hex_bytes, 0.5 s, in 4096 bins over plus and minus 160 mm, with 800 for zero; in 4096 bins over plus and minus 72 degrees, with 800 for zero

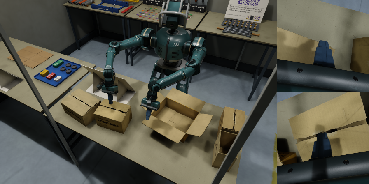R -234 970 921, 0 90 -43, -87 21 45, 0. L 19 968 773, -20 88 -43, -88 3 48, 0. Base. Camera 1170, -3 69 72, 100 4 0

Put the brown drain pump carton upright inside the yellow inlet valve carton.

800800800800800800FF0800800800800800800FF77FC3BD7E9
